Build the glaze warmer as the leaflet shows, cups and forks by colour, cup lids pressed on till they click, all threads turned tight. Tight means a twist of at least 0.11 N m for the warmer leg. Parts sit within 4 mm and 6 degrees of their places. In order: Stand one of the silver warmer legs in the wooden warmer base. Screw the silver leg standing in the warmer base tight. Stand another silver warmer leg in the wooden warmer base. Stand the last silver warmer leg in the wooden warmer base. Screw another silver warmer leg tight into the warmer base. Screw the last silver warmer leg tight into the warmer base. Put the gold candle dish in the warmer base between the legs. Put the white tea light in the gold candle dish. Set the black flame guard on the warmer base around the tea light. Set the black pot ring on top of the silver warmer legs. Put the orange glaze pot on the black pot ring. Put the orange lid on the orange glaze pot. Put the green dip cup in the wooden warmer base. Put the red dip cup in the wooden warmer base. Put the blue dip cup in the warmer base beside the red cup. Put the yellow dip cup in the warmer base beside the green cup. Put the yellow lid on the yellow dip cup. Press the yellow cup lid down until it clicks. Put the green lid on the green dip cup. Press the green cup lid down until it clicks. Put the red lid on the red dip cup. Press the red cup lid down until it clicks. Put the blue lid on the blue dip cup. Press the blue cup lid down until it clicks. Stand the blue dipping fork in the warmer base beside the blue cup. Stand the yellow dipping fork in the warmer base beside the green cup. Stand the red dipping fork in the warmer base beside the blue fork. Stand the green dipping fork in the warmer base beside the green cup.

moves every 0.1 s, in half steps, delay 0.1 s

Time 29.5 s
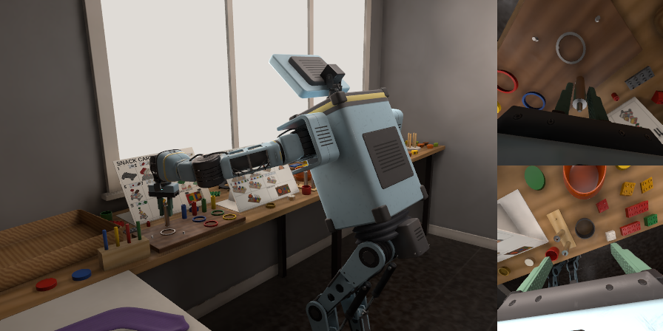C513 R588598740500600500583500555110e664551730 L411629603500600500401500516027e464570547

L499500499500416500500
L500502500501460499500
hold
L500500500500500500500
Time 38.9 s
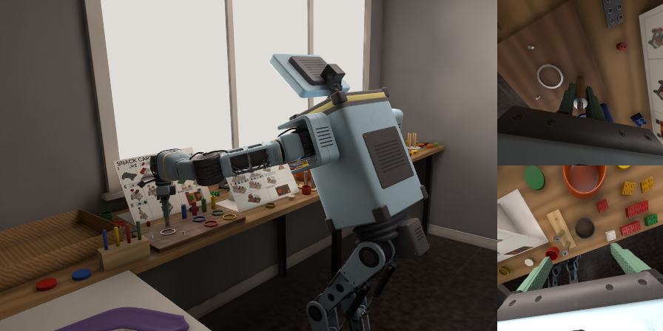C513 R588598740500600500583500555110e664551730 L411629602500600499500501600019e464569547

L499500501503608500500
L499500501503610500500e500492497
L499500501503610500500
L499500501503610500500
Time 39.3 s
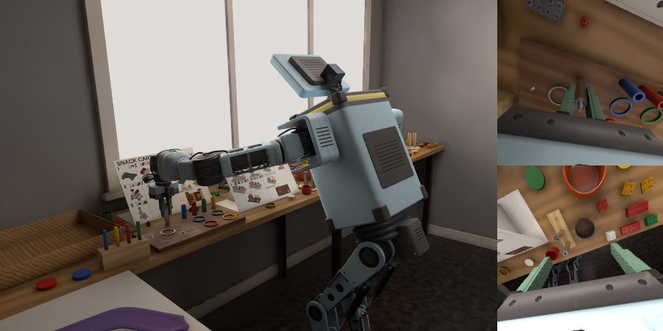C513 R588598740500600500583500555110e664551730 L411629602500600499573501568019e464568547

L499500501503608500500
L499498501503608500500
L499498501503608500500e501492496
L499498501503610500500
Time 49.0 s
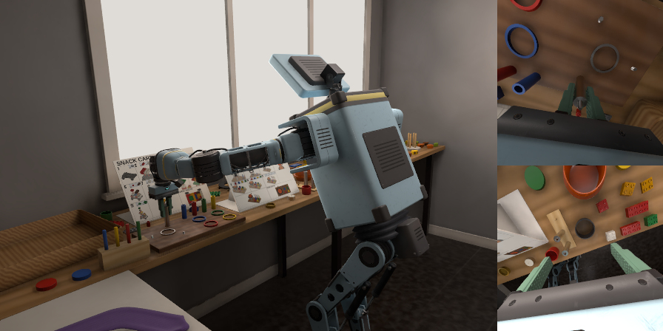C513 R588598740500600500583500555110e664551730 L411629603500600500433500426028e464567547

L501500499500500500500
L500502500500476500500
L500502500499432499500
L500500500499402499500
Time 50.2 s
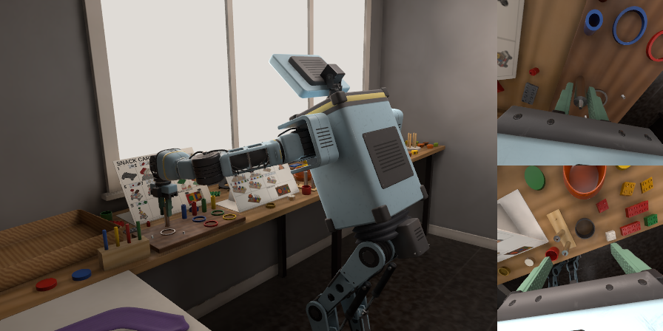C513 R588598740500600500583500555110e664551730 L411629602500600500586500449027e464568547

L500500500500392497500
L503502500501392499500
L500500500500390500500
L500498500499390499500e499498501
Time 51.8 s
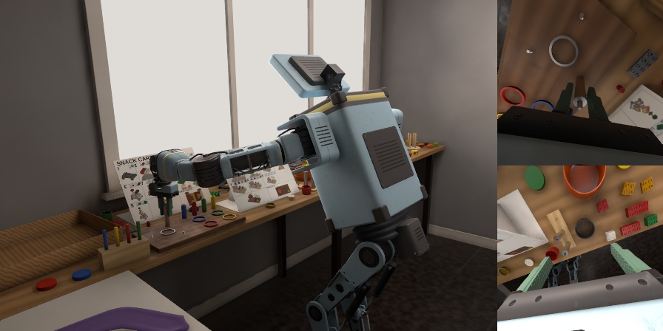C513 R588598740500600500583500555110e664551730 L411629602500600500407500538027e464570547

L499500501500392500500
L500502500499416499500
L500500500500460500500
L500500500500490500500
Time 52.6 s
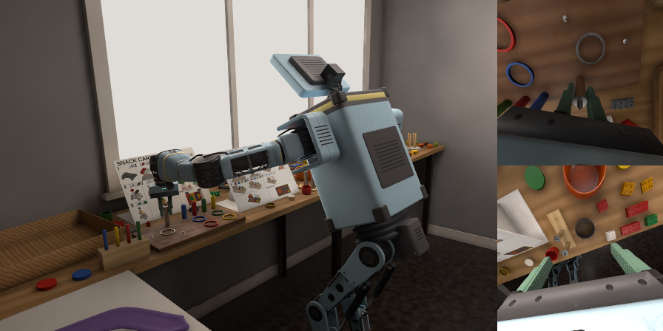C513 R588598740500600500583500555110e664551730 L411629603500600500405500470020e464571547

hold
L500500500500524500500e499492499
L500500500500568500492
L500500500500596500500
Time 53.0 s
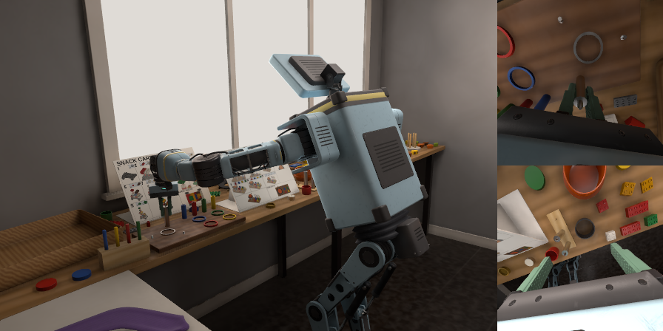C513 R588598740500600500583500555110e664551730 L411629603500600500401500484019e464570547

L500500500501606501500
L500500500501606501500
L500500500501606501500e499494499
L500500500501606501500
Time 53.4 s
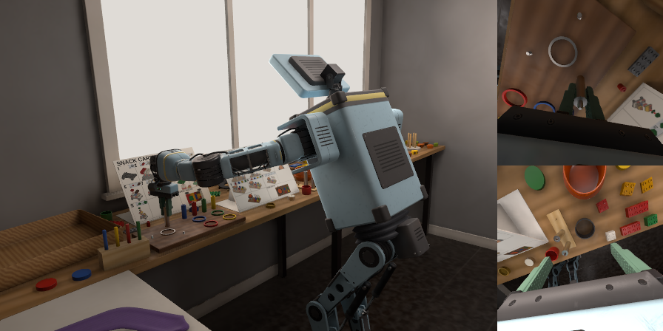C513 R588598740500600500583500555110e664551730 L411629602500600499419500559019e464570547

L500500500501606501500
L499500499501608501500
L499500499501608501500
L500498500501606501500e499492499
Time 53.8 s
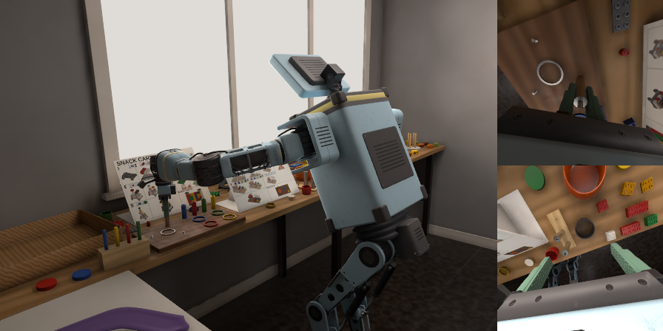C513 R588598740500600500583500555110e664551730 L411629602500600499487501599019e464569547

L499498501501606501500
L499498501501606501500
L499498501503606500500
L499498501503606500500
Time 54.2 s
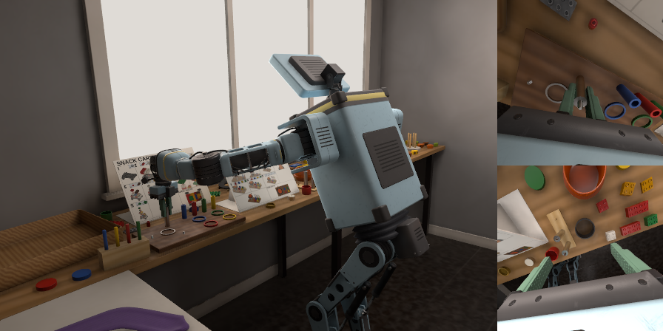C513 R588598740500600500583500555110e664551730 L411629602500600499562501578019e464568547

L499498501503608500500e500492497
L499498501503606500500
L499498501503606500500
L499498501503606500500
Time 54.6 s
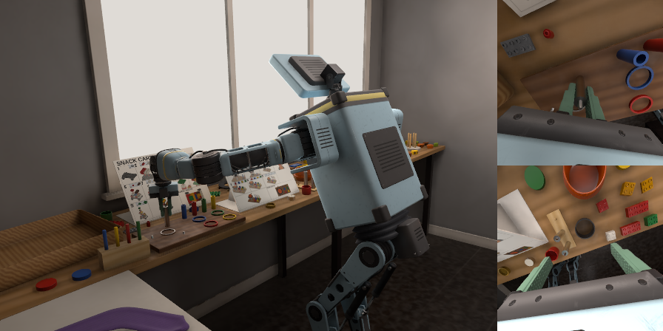C513 R588598740500600500583500555110e664551730 L411629602500600499600500510019e464568547

L499498501503606500500
L499498501503606500500
L499498501503606500500e500492497
L500498500503606500500
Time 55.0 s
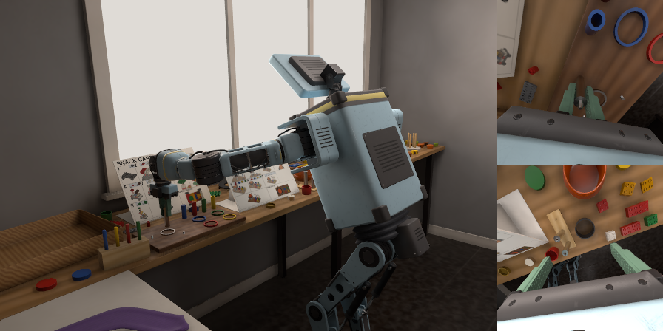C513 R588598740500600500583500555110e664551730 L411629602500600499576499435019e464568547

L500498500501608501500
L500498500501608501500
L499498501501608501500
L499498501501584501500
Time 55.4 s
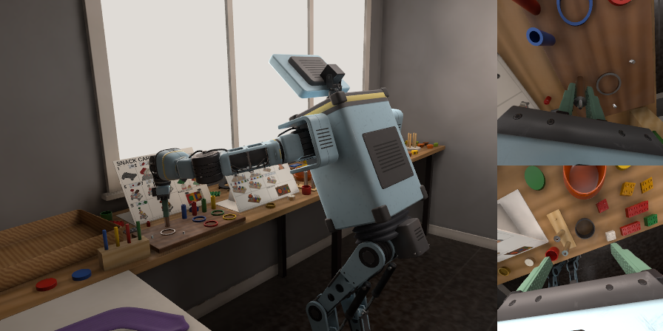C513 R588598740500600500583500555110e664551730 L411629602501600499506499400020e464567547

L500500500503542503500
L500500500
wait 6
L500502500
hold
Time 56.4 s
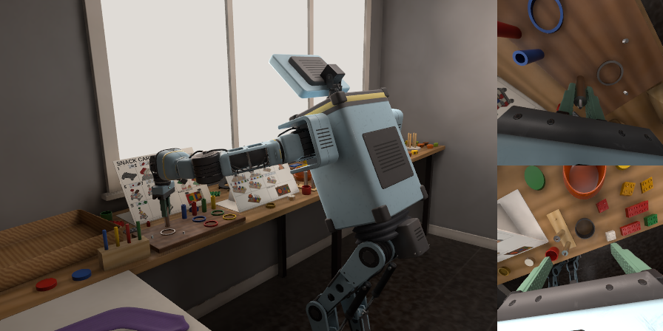C513 R588598740500600500583500555110e664551730 L411629602500600499478499402019e464568547

hold
L500502500500502500514
hold
L500500500503500500500
hold
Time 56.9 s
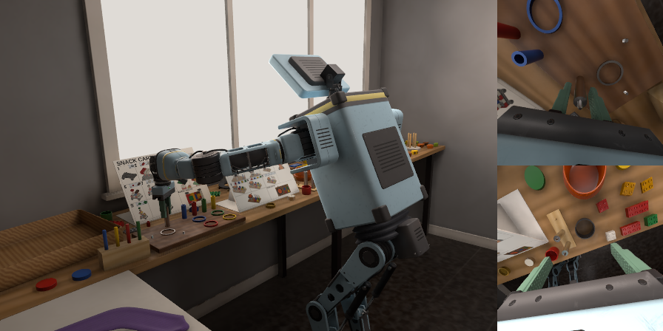C513 R588598740500600500583500555110e664551730 L411629602500600499477499403033e464568547

hold
hold
R490508496500498500488 L500484500
R477516492500496500462 L500468500e499482499
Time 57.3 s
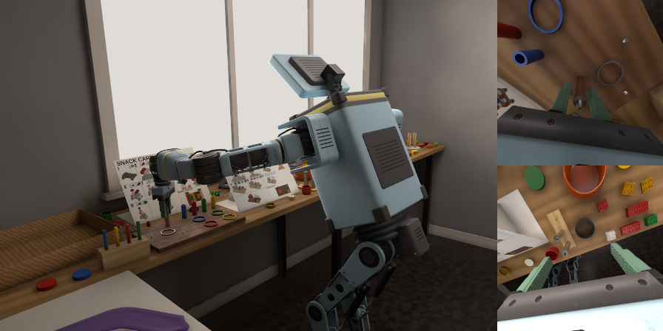C513 R588598740500600500583500556109e664551730 L411629602500600500478500403033e464568547

R463528487500496500500 L500450500
R451536482500494500460 L500440500
R448540479500494500500 L503444500500490500500
R450534483500494500478 L507452501500480500500
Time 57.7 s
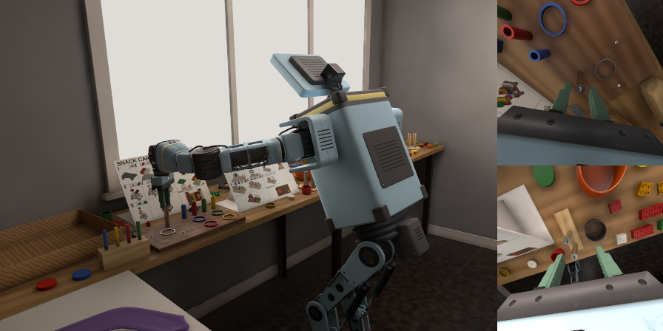C513 R579605737500600500581500559051e658552732 L411618602500600500479500402033e464564546

R461528486500494500500 L516468504500478500500
R474518490 L521482506500478500500
R487510496 L524494506500480500500
L519500504499486499500
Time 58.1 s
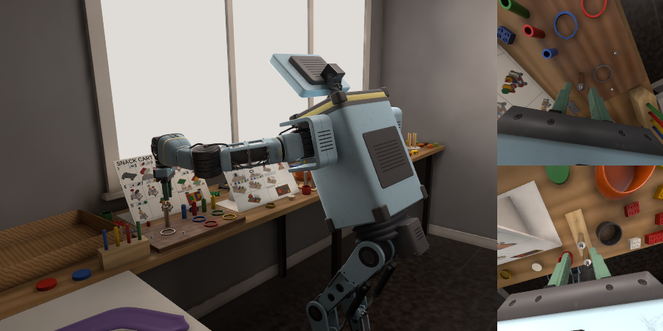C513 R572610734501600500579499561037e649554734 L415612603499600501495501400033e464562544

L510500504
L503500503500498500500
hold
hold
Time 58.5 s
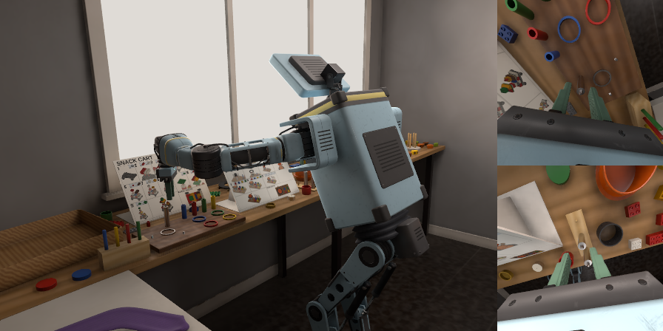C513 R571610734500600500579499561037e649555734 L417612604500600500500500400033e464562544

hold
R504516501499498501500
R507536501
R506554503
R503564503
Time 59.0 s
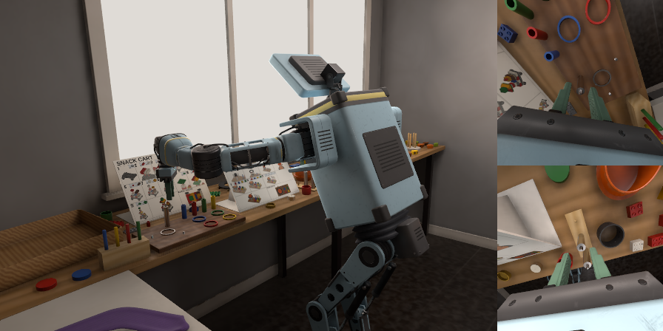C513 R572614734500600500578500562037e650556733 L417612604500600500500500400033e464562543

R501566499
R500558497e497516500
R500544500
R500530500
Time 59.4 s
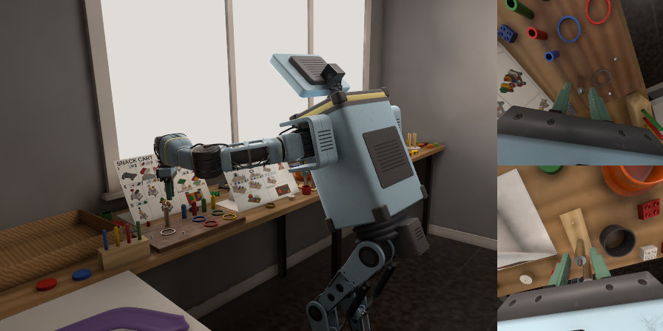C513 R572627734500600500578500562037e649561733 L417612604500600500500500400033e464562543

R500516500
hold
hold
hold
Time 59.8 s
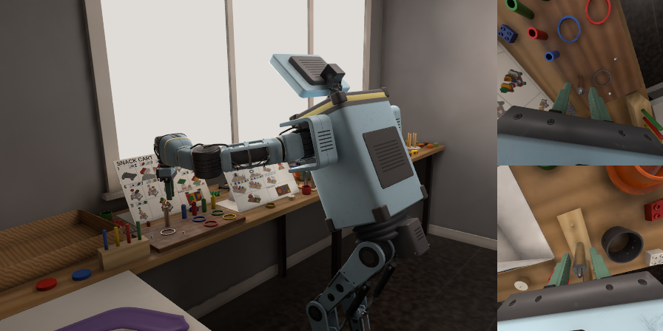C513 R572632734500600500578500562037e649563733 L417612604500600500500500400033e464562543

hold
hold
hold
R500500500500500500476
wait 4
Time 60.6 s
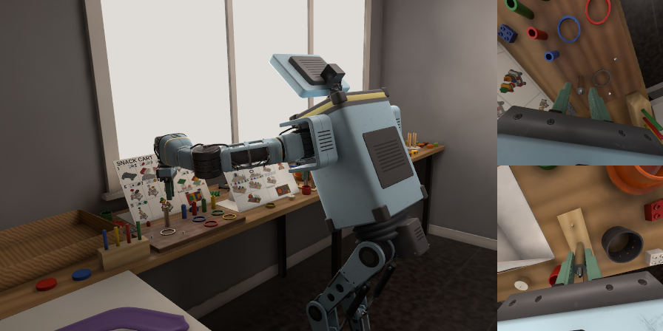C513 R572632734500600500578500562019e649563733 L417612604500600500500500400033e464562543

R500500500500500500492
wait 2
R500482500 L510496510500496500500
R504462501500496500500 L523492519500490500500
R519446506500486500500 L538484533500482500500
R537442513500476500500 L548480542500476500500e496492513
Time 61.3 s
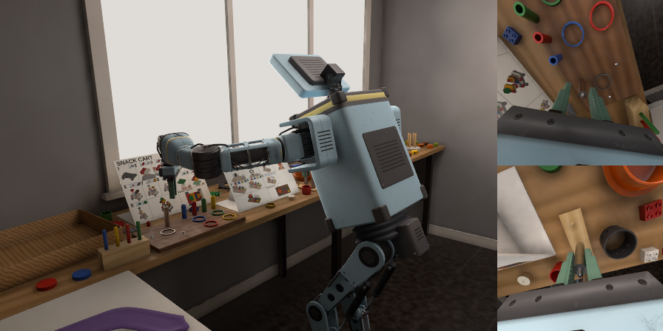C513 R573626735500600500577500564019e650561733 L420610607500600500506500400033e464562544

R552444518500472500500 L553480549500474500500
R557452521500472500500 L551482545500476497500
R549464518500478500500 L539486534500482497500
R534476513500486500500 L525490523500486500500
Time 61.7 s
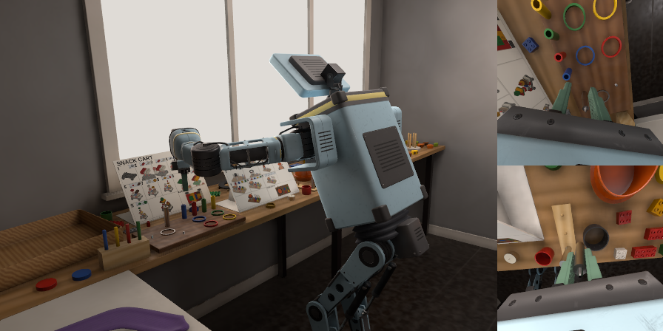C513 R584615739499600500562501578019e660556731 L431606617500600500524500403033e463561547

R517488505 L512496511
hold
R500500500 L500500500
hold
hold
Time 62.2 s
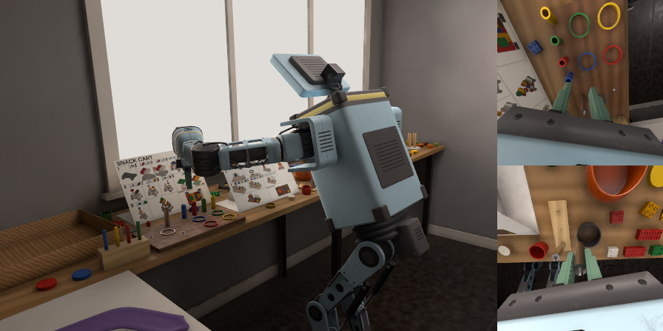C513 R588613739499600500559501581019e665556730 L433605619500600500528500404033e463561549

B499498500
B499493500
B499488500
B498484500
B497480500
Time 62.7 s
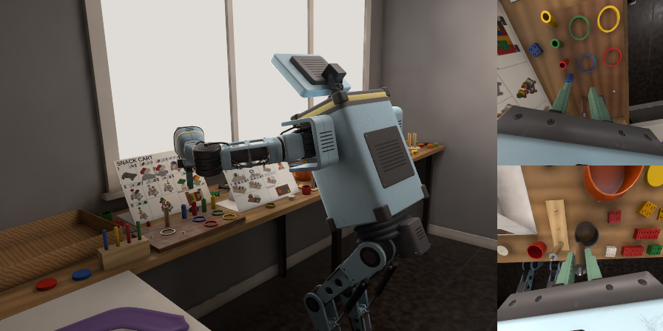C513 R590612741499600500559500581019e667556731 L435605620500600500528500404033e465561550

B496476500
B496472500
B495469500
B495467500
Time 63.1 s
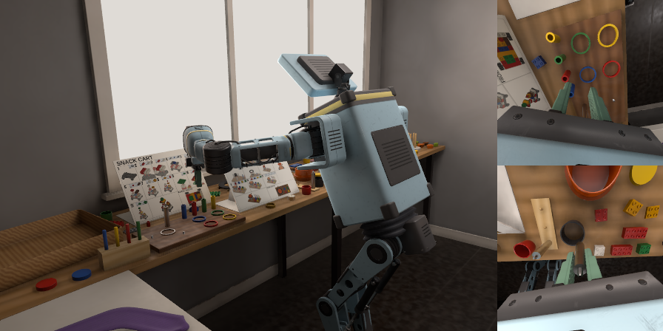C513 R598612747499600500559500581019e676556737 L444605626500600500528500404033e474561556

B495465501
R500500500 B495464501
B494463500
B494463500
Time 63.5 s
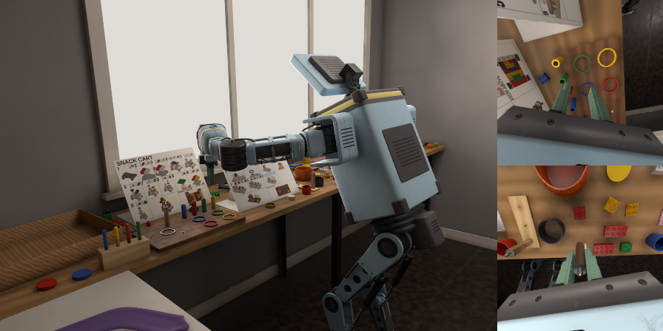C513 R611613756499600500559501581019e688556746 L457605635500600500528500404033e486561565

B495464500
B495465500
B495467500
B495469501
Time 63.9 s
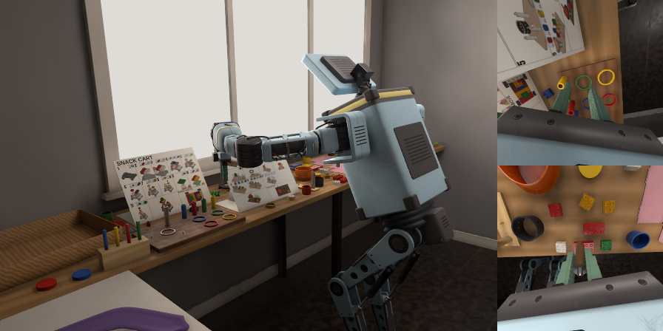C513 R624613765499600500559501581019e702556755 L470605644500600500528500404033e500561574

B496471501
B497474500
B497478500
B497483500
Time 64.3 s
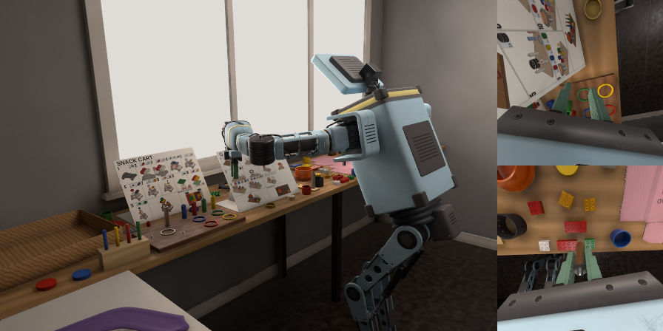C513 R635613772499600500559501581019e712556763 L481605651500600500528500404033e510561581

B498487500
B499492500
hold
hold
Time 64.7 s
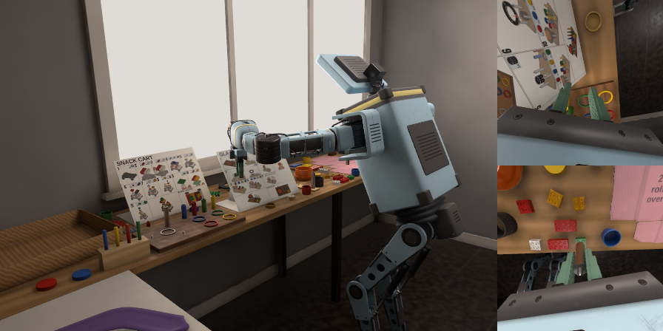C513 R640613776499600500559501581019e717556766 L486605655500600500528500404033e515561585

hold
hold
hold
L516500512500492500500
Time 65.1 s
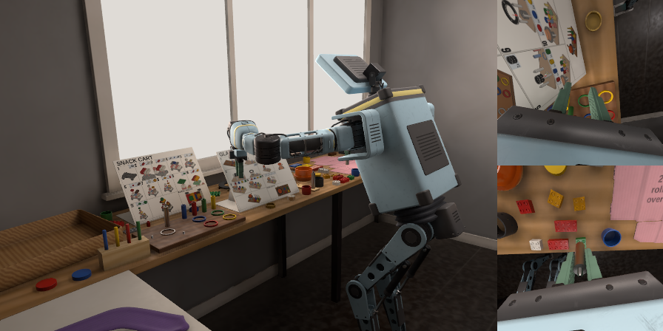C513 R640613776499600500559501581019e717556766 L485605655500600500528500404033e515561585

L533502523500484500500
L552504538500476500500
L568504550500468500500
L578502557499464499500
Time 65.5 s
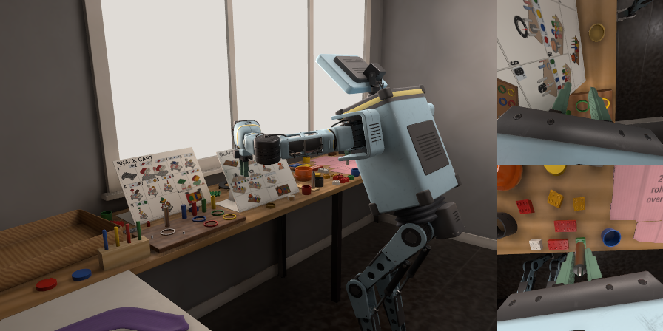C513 R640613776499600500559501581019e717556766 L492606660500600500539501408033e515562587

L581502557499462499500
L581504557500462500500e496502548
L578506557500462500500e499506554
L580504558500462500500e500510561
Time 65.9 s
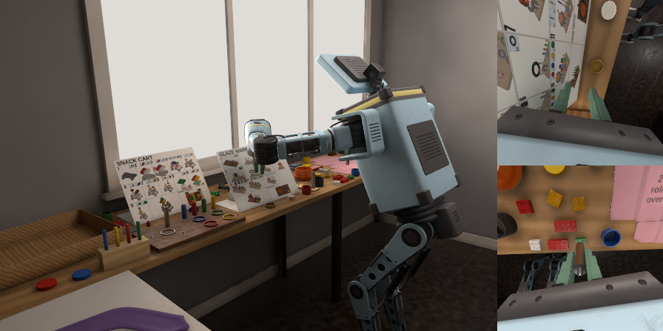C513 R640613776499600500559501581019e717556766 L510607673499600500563500422033e514564597

L582504558500462497500e503510566
L580504558500462497500e506510569
L580502558500462500503e511508570
L580504558500462500500
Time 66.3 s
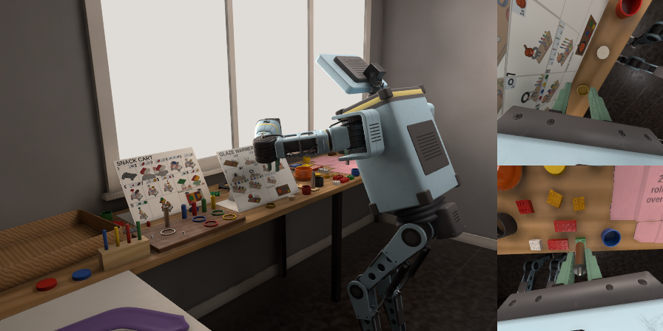C513 R640613776499600500559501581019e717556766 L527607686500600500582500443033e515566611

L580504558500460500500
L580506558500460500500
L580504558500462500500e526502577
L581504557501462499500e528482576
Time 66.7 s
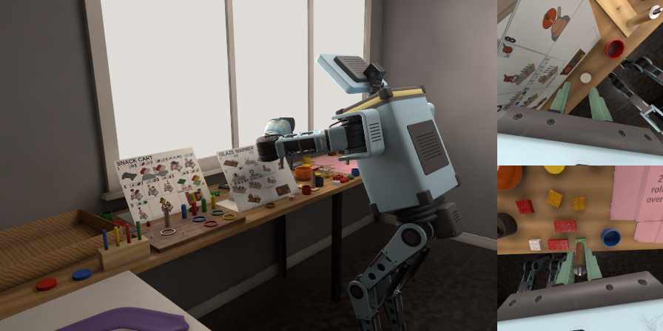C513 R640613776499600500559501581019e717556766 L545608699499600500595501470036e519568628

L581504557501462499500e533482575
L581502560500462500500e543494576
L580504558499462499500e549502576
L577504556501464499500
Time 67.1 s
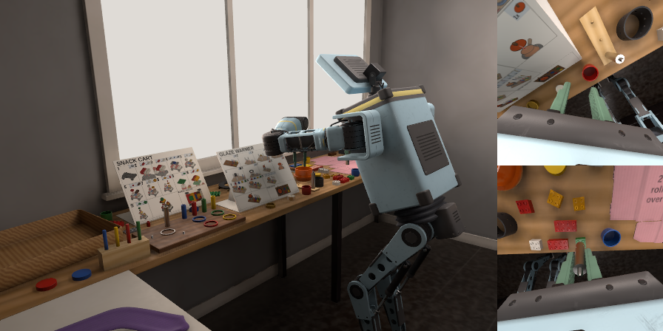C513 R640613776499600500559501581019e717556766 L563609712499600500600501498036e527566645

L571504550500466500500
L555502541500474500500
L536502529500482500500
L517502514501490499500
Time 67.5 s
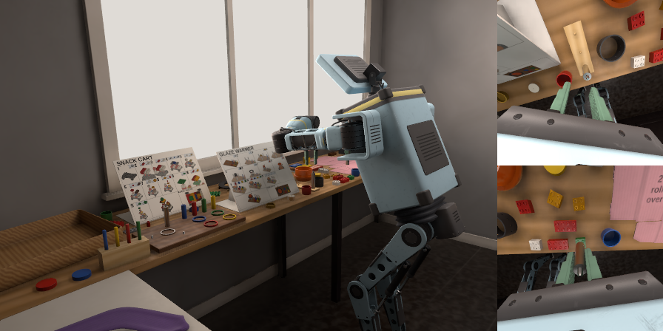C513 R640613776499600500559501581019e717556766 L578610723500600499597501523036e538566659

L506500503
hold
hold
hold
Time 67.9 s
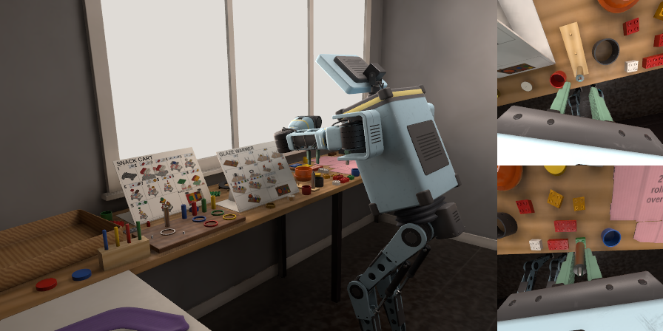C513 R640613776499600500559501581019e717556766 L580610725500600500596500527036e540567661

hold
hold
L497520503
L497540506
L499558504
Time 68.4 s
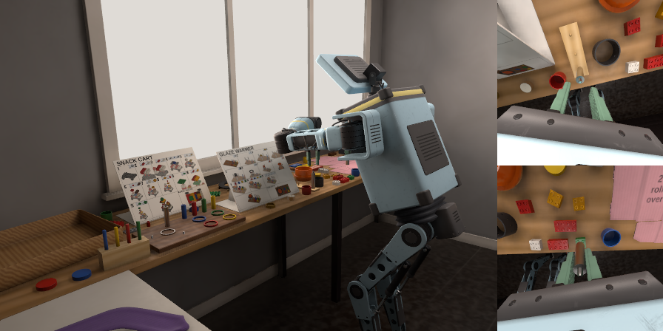C513 R640613776499600500559501581019e717556766 L580613725500600500596500527036e540567661

L499566501
L500568500
L500560500e504524496
L500546500501500501500
